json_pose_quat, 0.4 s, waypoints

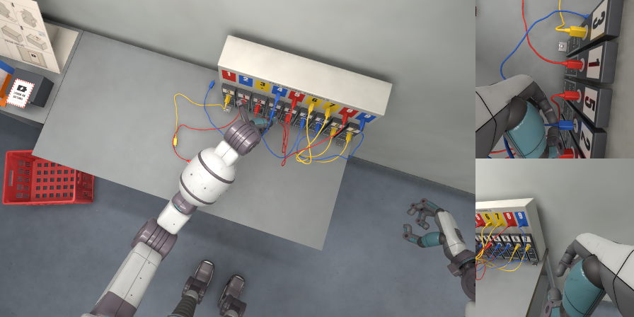R 651 -403 263, -9 59 -80, 100 5 -7, 13, tips 24 35 133, 26 82 135, 9 55 93. L 798 89 123, 69 -55 -47, 24 -44 87, 0, tips 24 -41 134, 28 -66 136, 8 -54 92. Base. Camera 463 57 1286, 14 7 -99, 43 -90 -1
{"right": {"position": [0.651, -0.403, 0.263], "rotation": [0.250, -0.662, -0.680, -0.192], "gripper": 0.013, "thumb": [0.024, 0.035, 0.133], "index": [0.026, 0.082, 0.135], "middle": [0.009, 0.055, 0.093]}, "left": {"position": [0.798, 0.089, 0.123], "rotation": [0.439, 0.805, 0.294, 0.269], "gripper": 0.000, "thumb": [0.024, -0.041, 0.134], "index": [0.028, -0.066, 0.136], "middle": [0.008, -0.054, 0.092]}, "base": [0.000, 0.000, 0.000]}

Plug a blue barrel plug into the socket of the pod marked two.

{"right": {"index": [0.025, 0.083, 0.135], "middle": [0.008, 0.054, 0.093]}, "left": {"position": [0.798, 0.090, 0.126], "rotation": [0.435, 0.816, 0.303, 0.231], "thumb": [0.028, -0.072, 0.116], "index": [0.034, -0.039, 0.116], "middle": [0.008, -0.054, 0.085]}}
